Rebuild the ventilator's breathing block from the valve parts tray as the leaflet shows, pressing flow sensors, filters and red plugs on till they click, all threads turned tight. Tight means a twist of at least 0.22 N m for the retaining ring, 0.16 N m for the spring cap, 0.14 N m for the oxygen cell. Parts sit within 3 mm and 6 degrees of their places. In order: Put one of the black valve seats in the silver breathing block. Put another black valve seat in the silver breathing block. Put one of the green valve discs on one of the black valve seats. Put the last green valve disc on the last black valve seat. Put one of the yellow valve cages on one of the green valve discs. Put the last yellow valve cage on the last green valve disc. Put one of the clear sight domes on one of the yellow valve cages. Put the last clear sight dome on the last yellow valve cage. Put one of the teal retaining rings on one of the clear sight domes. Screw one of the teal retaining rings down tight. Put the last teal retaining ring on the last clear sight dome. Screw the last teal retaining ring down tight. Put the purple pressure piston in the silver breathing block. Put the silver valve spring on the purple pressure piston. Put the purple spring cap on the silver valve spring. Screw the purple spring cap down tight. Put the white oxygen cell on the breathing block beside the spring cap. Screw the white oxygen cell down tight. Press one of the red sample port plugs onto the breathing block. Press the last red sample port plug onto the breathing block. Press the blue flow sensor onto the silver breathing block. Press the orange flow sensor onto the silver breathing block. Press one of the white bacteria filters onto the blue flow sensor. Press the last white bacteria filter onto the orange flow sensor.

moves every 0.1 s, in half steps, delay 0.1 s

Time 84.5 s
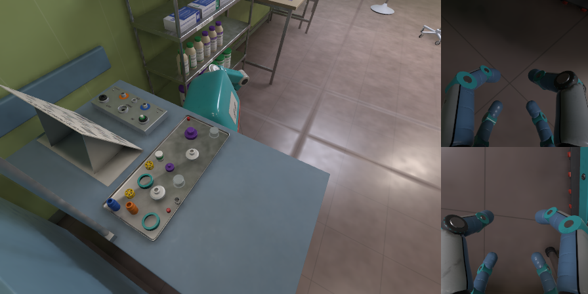C554 R494846577500600500410500456070t500458623i541500623m500542623r458500623e538743602 L492850394480598509546501589049t500531623i532500623m500469623r469500623e542736380

R500498500 B506503555
B504503539
B502504519
R502498500 L498498500 B503505498
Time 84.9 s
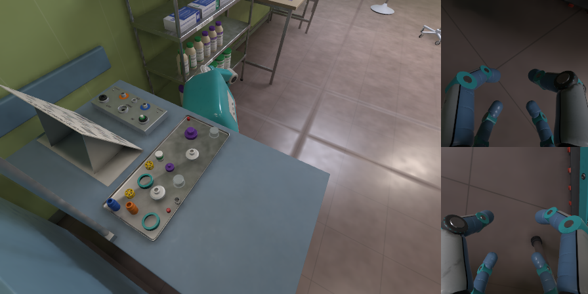C554 R480846575500600500417500444070t500458623i541500623m500542623r458500623e523743605 L502850394479598506534501594049t500531623i532500623m500469623r469500623e552736385

B506505478
R502498500 B509505456
L498498500 B511504437
R502498500 L498498500 B513503425
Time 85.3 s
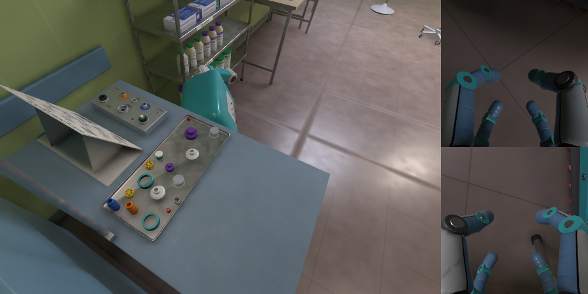C554 R482846576500600500414500449070t500458623i541500623m500542623r458500623e529743603 L494850394479598508539501592049t500531623i532500623m500469623r469500623e540736381

L498498500 B515503422
B515502424
B513501431
B510501447
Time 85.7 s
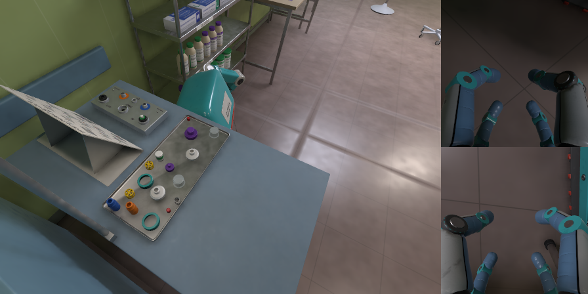C554 R494846579500600500406500466070t500458623i541500623m500542623r458500623e545743596 L471850397481598511555501583049t500531623i532500623m500469623r469500623e515736376

B507500468
L502498500
hold
R498498500
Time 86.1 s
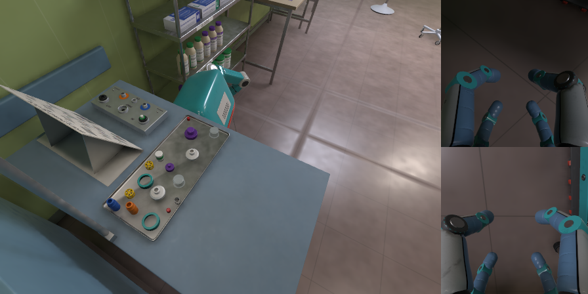C554 R499846579500600500404500473070t500458623i541500623m500542623r458500623e549743593 L463850399482598513561501579049t500531623i532500623m500469623r469500623e507736375

hold
hold
hold
B500500499
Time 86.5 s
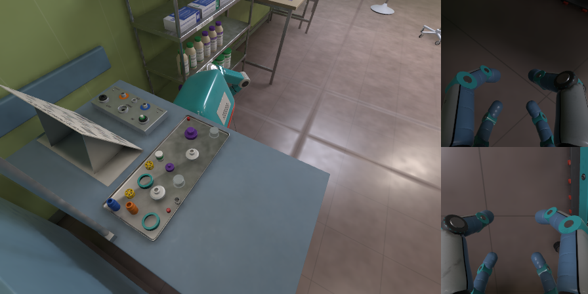C554 R498846579500600500404500473070t500458623i541500623m500542623r458500623e549743593 L463850399482598513561501579049t500531623i532500623m500469623r469500623e507736375

B502500490
B504500474
B507500457
R502498500 L498498500 B509499443
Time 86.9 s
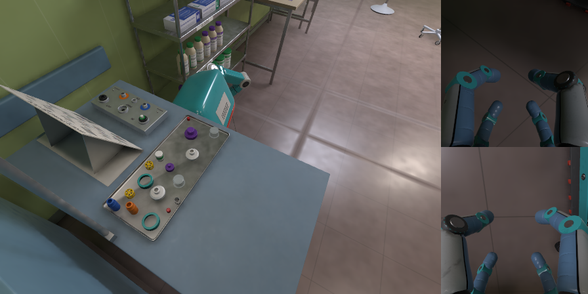C554 R501846578500600500403500477070t500458623i541500623m500542623r458500623e553743590 L458850401483598513565501576049t500531623i532500623m500469623r469500623e498736375

L498498502 B510499435
R502498498 B510498434
B509497440
B507497454
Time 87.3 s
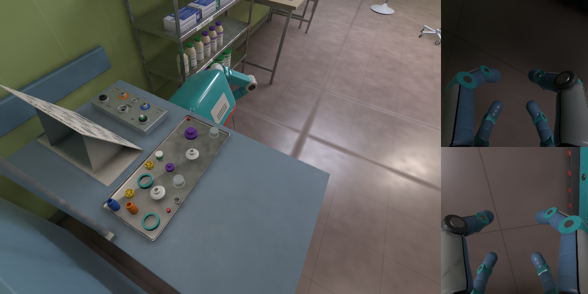C554 R513846577500600500400500495070t500458623i541500623m500542623r458500623e567743579 L439850409485598516577501564049t500531623i532500623m500469623r469500623e475736377

B505496473
R498498502 B504495486
B506495484
B510494471
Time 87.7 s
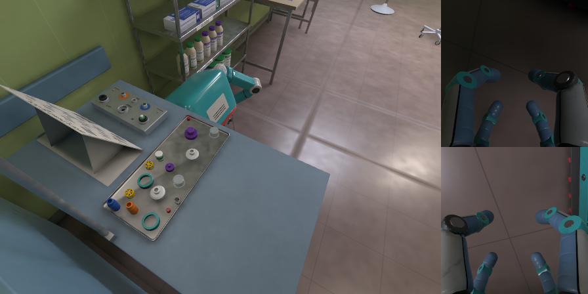C554 R518846575500600500400500503070t500458623i541500623m500542623r458500623e571743574 L431850414487598517582501558049t500531623i532500623m500469623r469500623e464736379

L500498500 B515494458
R502498498 B519494449
B521494447
B521494446
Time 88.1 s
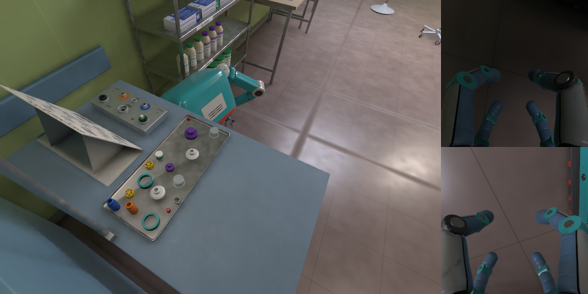C554 R526846573500600500402500518070t500458623i541500623m500542623r458500623e578743563 L414850428489598519590501544049t500531623i532500623m500469623r469500623e440736389

B519494451
B516493461
B512492472
B507491489
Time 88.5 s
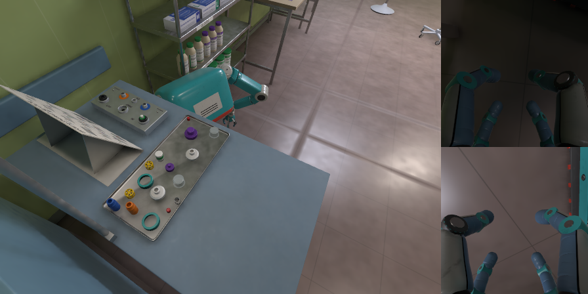C554 R532846570500600500406500533070t500458623i541500623m500542623r458500623e581743554 L399850444493598521596501530049t500531623i532500623m500469623r469500623e421736400

R498498502 L500498498
hold
hold
hold
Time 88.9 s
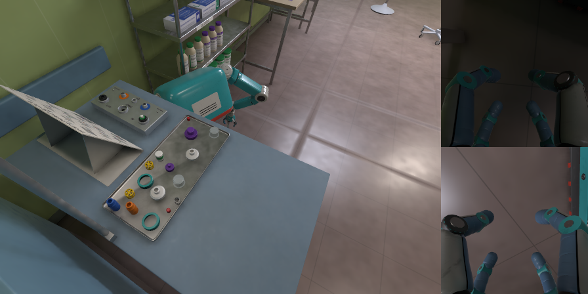C554 R532846571500600500406500534070t500458623i541500623m500542623r458500623e581743554 L398850445493598521596501529049t500531623i532500623m500469623r469500623e420736400

hold
B500500498
B500500489
B502500473
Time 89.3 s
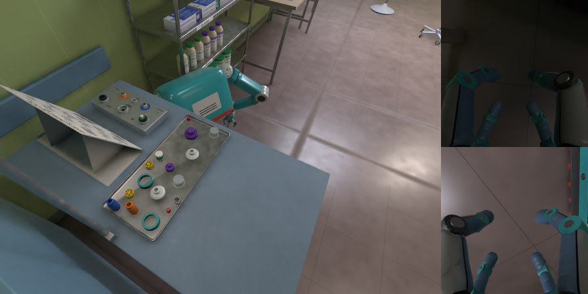C554 R532846570500600500406500534070t500458623i541500623m500542623r458500623e582743552 L399850445493598521596501529049t500531623i532500623m500469623r469500623e420736400

B502500455
R502498498 L500498502 B501500442
L500498502 B501499432
B500499428
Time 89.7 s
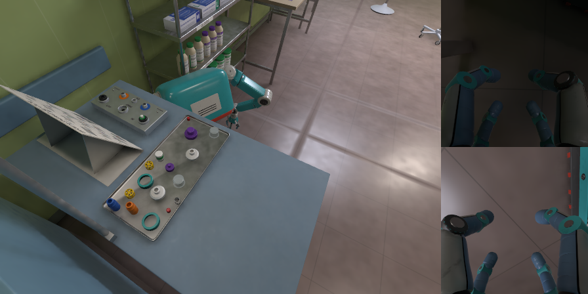C554 R541846562500600500411500546070t500458623i541500623m500542623r458500623e588743536 L392850455495598521599501516049t500531623i532500623m500469623r469500623e406736409

B499498429
L500498500 B499497434
B500496441
B499496455
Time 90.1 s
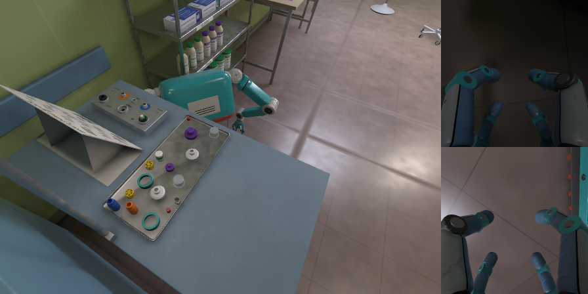C554 R551846548500600500421500562070t500458623i541500623m500542623r458500623e593743514 L385850471499598522600501498049t500531623i532500623m500469623r469500623e391736423

L500498498 B499495472
R500498502 B498495485
B487495486
B472495477
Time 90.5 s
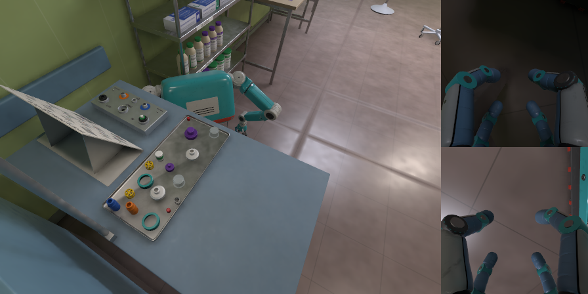C554 R555846542500600499425500566070t500458623i541500623m500542623r458500623e595743508 L384851475501598522600501492049t500531623i532500623m500469623r469500623e389736423

B460497458
B457499446
R500498498 B460499446
B472499455
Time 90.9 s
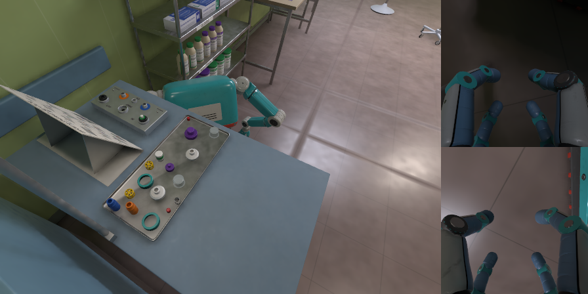C554 R562846522500600500428500570070t500458623i541500623m500542623r458500623e601743484 L389850463502598522599501487049t500531623i532500623m500469623r469500623e390736412

hold
B499499488
R498498502 B506500515
L500498498 B511501536
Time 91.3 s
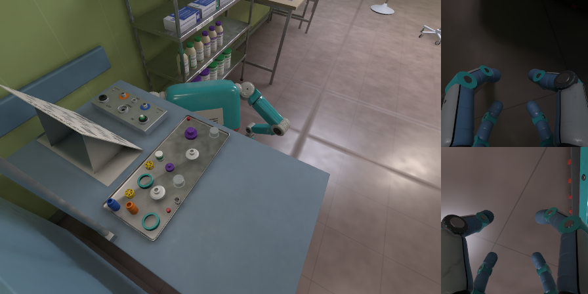C554 R566846514500600500433500574070t500458623i541500623m500542623r458500623e602743477 L389851465503598522598501481049t500531623i532500623m500469623r469500623e388736415

R499498504 L500498498 B515501557
L501498496 B519502571
R500498502 B522503579
B524503585
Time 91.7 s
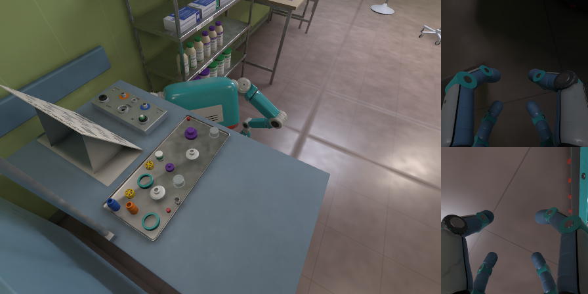C554 R558846532500600500423500564070t500458623i541500623m500542623r458500623e598743503 L390850459500598522600501495049t500531623i532500623m500469623r469500623e397736408

B524504585
B524505581
B522506572
B519506559
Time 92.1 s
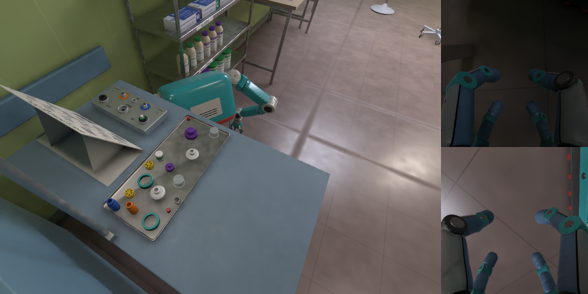C554 R541846558500600500411500545070t500458623i541500623m500542623r458500623e586743539 L394850448495598521598501517049t500531623i532500623m500469623r469500623e412736400

B516508542
B511508526
R500498498 L500498502 B506509508
R503496496
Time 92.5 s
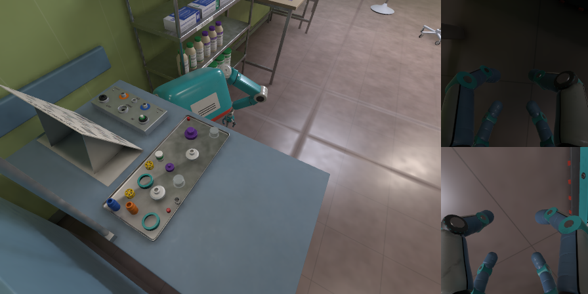C554 R529846571500600500406500533070t500458623i541500623m500542623r458500623e578743554 L397851444493598521596501530049t500531623i532500623m500469623r469500623e419736399

hold
hold
hold
hold
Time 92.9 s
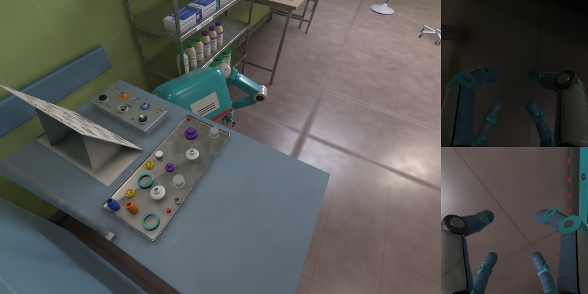C554 R528846571500600500406500533070t500458623i541500623m500542623r458500623e578743554 L396851445493598521596501530049t500531623i532500623m500469623r469500623e418736400

hold
Lt500501500i501500500m500499500r499500500 B500500500
Lt500507502i512500502m500493502r488500502
Lt500521503i532500502m500479503r472500503
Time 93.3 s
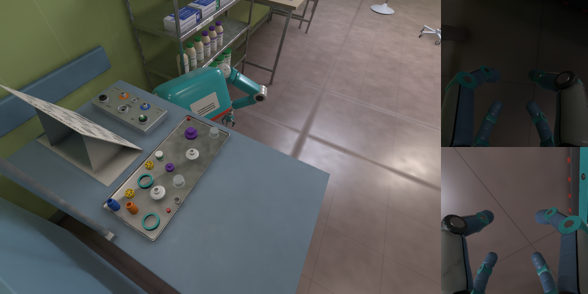C554 R528846572500600500406500533070t500458623i541500623m500542623r458500623e578743555 L395851445493598521596501529050t500532623i532500623m500468623r468500623e418736400

Lt500531502i547500495m500467501r450500493
Lt500533498i551500485m500466498r452500487
Li537500483r466500486
Lt500511497i520500488r482500490
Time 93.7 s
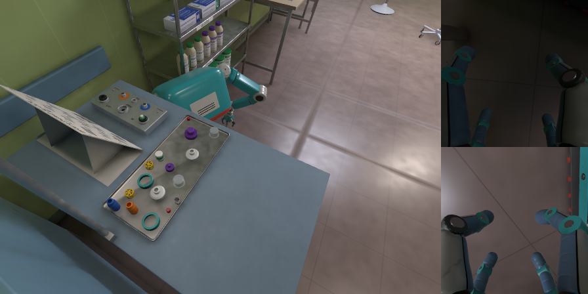C554 R528846571500600500406500534070t500458623i541500623m500542623r458500623e578743554 L396850445493598521596501529118t500566625i582500618m500435625r420500619e418736400

Li509500493r491500494
Lr494500496
L500498498t500495500m500504500r495500496
L497496495500498500500t500488500m500511500
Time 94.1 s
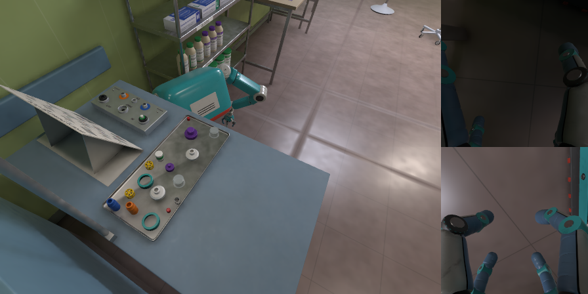C554 R529846571500600500406500534070t500458623i541500623m500542623r458500623e578743554 L396850445493598521596501529126t500572623i596500609m500428624r406500610e418736400

L491494494500494500500t500488500e508496500
L482490490502490498500t500490499m500510499e510494500
L474484487504484499500t500494499m500510499e507490497
L463480482504480499500t500495500m500510500e505486495
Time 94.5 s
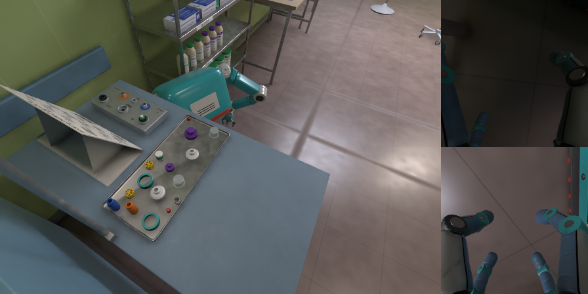C554 R529846571500600500406500534070t500458623i541500623m500542623r458500623e578743554 L393849443492597521594500535104t500558623i596500609m500441624r405500610e419735400

L453476480504476499500t500495500m500511500e503488496
L444472476504472499500t500494500m500512500
L439470469506468499500t500493500m500511500
L437468471506466499500t500492500m500512500
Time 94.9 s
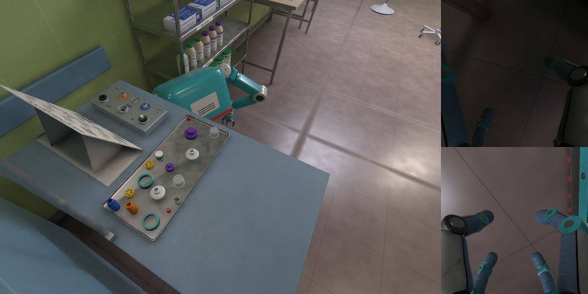C554 R529846571500600500406500534070t500458623i541500623m500542623r458500623e578743554 L382844438489597523585498552084t500552623i596500609m500454623r405500610e417731398

L437468471507466497500t500492500m500512500
L435468470507466497500t500493500m500512500
L435470470506468499500t500492500m500513500
L434470472506468499500t500488500m500513500
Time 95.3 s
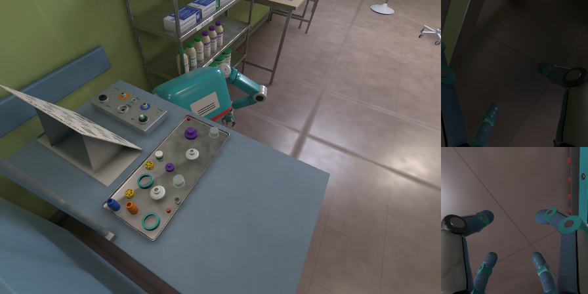C554 R529846571500600500406500534070t500458623i541500623m500542623r458500623e578743554 L368837432484596524569493572062t500542623i596500609m500467624r405500610e409725395

L434470472506466499500t500488500m500506500
L434470474507466497500t500488500m500506500
L431474476507468497500t500488500
L429476477506468499500t500496499m500510497r499500499e480498500
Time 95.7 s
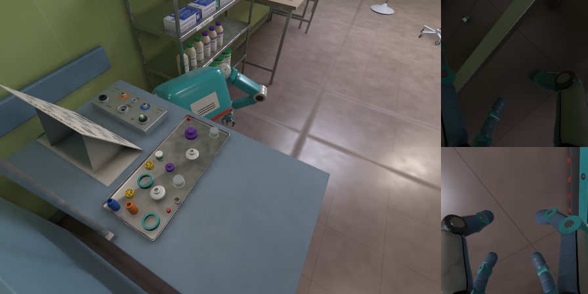C554 R528846571500600500406500533070t500458623i541500623m500542623r458500623e578743554 L353831426480595525549488586038t500528623i596500609m500477624r405500610e401721394

L429478479506466499500t500486493i498500502m500525487r501500501e481506502
L428480481506466499500t500496499i499500500m500505498r499500499e475508503
L424484484504468499500t500489496i498500502m500511494r501500500e471512504
L423486486504466499500t500504504i501500499m500487506r498500498e470518506
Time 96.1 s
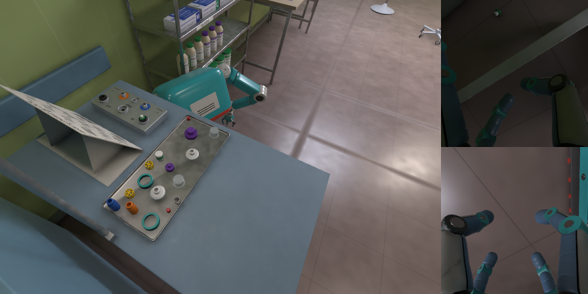C554 R529846571500600500406500533070t500458623i541500623m500542623r458500623e578743554 L338827421474594523526483595013t500518620i595500610m500491618r405500610e396722394

L424490491507466497500t500503503i503500497r497500497
L424496493506468499500t500505503i503500497r498500498
L421500496506466499500r498500498
L422504500506466499500i502500498
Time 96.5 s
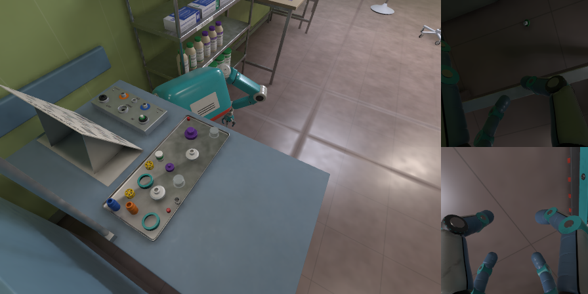C554 R528846571500600500406500533070t500458623i541500623m500542623r458500623e578743554 L321826419470593521501478598025t500520623i594500610m500481623r407500611e388728396

L432506504504470499500r498500498
L460504504502482498500
Lr498500498
Lr495500496
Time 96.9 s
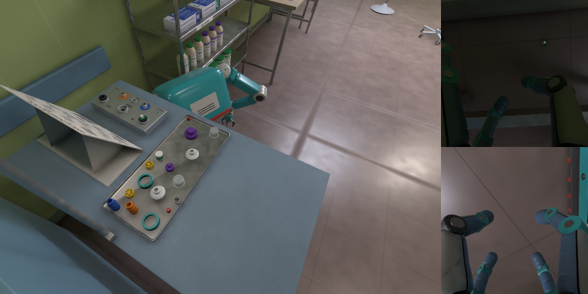C554 R528846571500600500406500533070t500458623i541500623m500542623r458500623e578743554 L309827420468593519483475595027t500520623i594500611m500480623r408500613e382731399

hold
hold
hold
L500498498
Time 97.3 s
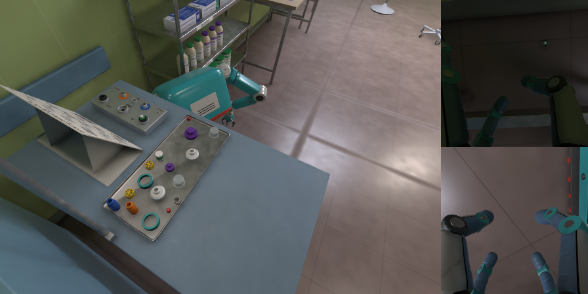C554 R528846571500600500406500533070t500458623i541500623m500542623r458500623e578743554 L309827420468593518483475596027t500520623i594500611m500480623r405500610e382731399

hold
L500498498
hold
hold
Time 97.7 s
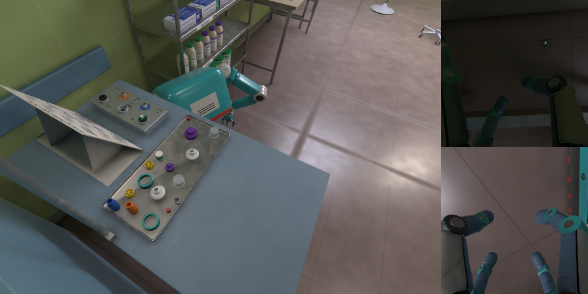C554 R528846571500600500406500533070t500458623i541500623m500542623r458500623e578743554 L309827420468593518484475596027t500520623i594500611m500480623r404500609e382731399

L470512508502486500500
L441526519504472499500
L437538528506466499500
L451544529506466499500
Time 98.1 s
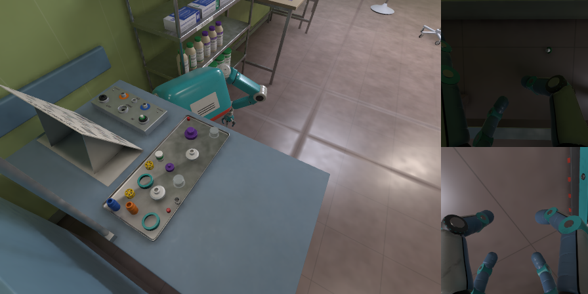C554 R528846571500600500406500533070t500458623i541500623m500542623r458500623e578743554 L301831422466593516471473592027t500520623i594500611m500480623r404500609e375738404

L466556534506466499500
L480560537506466499500
L492562539506466499500
L500564539507466497500
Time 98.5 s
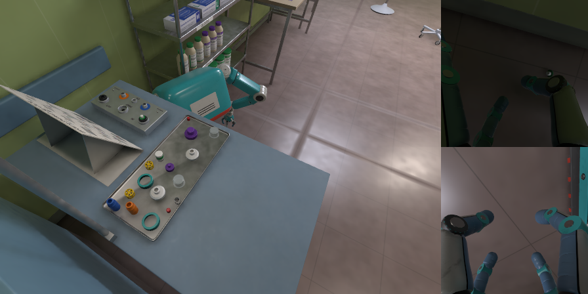C554 R528846571500600500406500533070t500458623i541500623m500542623r458500623e578743554 L295844430464592512448469580027t500520623i594500611m500480623r404500609e371751413

L506564540507466497500
L512564539506466499500
L517560536506468499500
L519560537506468499500
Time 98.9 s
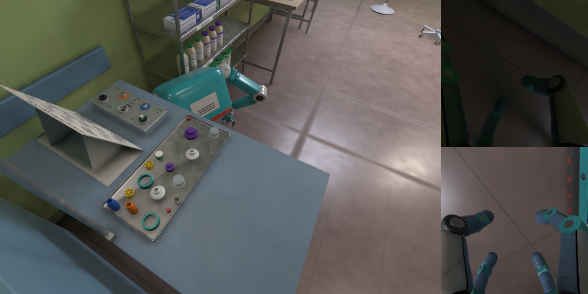C554 R528846571500600500406500533070t500458623i541500623m500542623r458500623e578743554 L297858438463593508430467563027t500520623i594500611m500480623r404500609e372764424

L519554535504470499500
L518548530504474499500
L514538523504478499500
L511528517502482500500
